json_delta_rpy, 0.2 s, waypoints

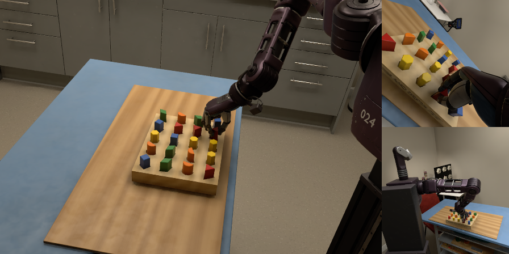R 204 -403 69, -4 -3 -100, 89 -45 -2, 7, tips 12 28 104, 21 46 106, 5 49 105, -9 36 47, -18 35 43. Base. Camera 607 353 675, -33 -75 -58, -93 35 8

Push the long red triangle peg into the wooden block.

{"arm": {"position": {"x": -0.2, "y": -0.1, "z": -4.2}, "rotation": {"roll": 0.0, "pitch": -0.1, "yaw": 0.0}, "grip": 0.00, "thumb": {"thumb_x": 2.2, "thumb_y": 10.8, "thumb_z": -2.9}, "index": {"index_x": -1.9, "index_y": -6.7, "index_z": -2.4}, "middle": {"middle_x": 0.0, "middle_y": -5.3, "middle_z": -2.3}, "ring": {"ring_x": 0.3, "ring_y": -0.2, "ring_z": 0.1}, "little": {"little_x": 0.6, "little_y": -1.0, "little_z": 1.0}}, "base": {"forward": -0.1, "left": 1.0, "turn_left": 0.0}}
